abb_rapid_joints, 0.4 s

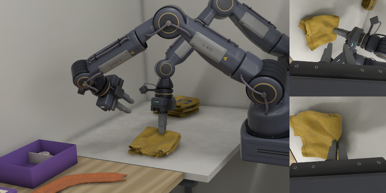R joints -34 61 -5 84 -4 41 34, 469 105 830, -1 19 -98, 2 -98 -19, 4. L joints 7 51 -24 63 37 99 -35, 521 242 953, -25 -74 -62, 1 -65 76, 26. Torso joints 500. Base. Camera -308 1589 1362, 48 -85 -23, -87 -48 -5
T_ROB_R: MoveAbsJ [-34.2,61.2,-4.9,83.5,-4.4,40.6,33.8], vmax, fine, tool0;
T_ROB_R: g_MoveTo 3.7;
T_ROB_L: MoveAbsJ [7.0,50.5,-24.3,62.7,36.9,98.6,-34.9], vmax, fine, tool0;
T_ROB_L: g_MoveTo 26.4;
Set_torso [500.2];
Set_base [0.0,0.0,0.0];

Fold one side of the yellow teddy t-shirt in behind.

T_ROB_R: MoveAbsJ [-36.0,58.4,-4.9,82.5,-4.2,44.4,35.0], vmax, fine, tool0;
T_ROB_R: g_MoveTo 0.0;
